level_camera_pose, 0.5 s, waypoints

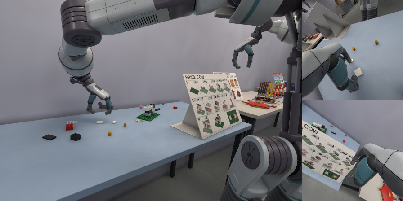R 582 13 1186, 14 98 -16, -64 22 74, 45, tips 21 26 153, 30 90 155, 5 91 154. L -254 340 976, 1 100 0, -100 1 1, 34, tips 24 -21 138, 24 -96 140, 9 -55 92. Base. Camera 394, 2 24 97, 100 -9 0
R645503547514598484436522574045t500500500i500500500m500500500 L437585494501600500400501501034t500500500i500500500m500500500 B500500500

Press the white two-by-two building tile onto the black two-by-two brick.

R646503547515598484436522574045 L436589494499600500400499500034m500501500
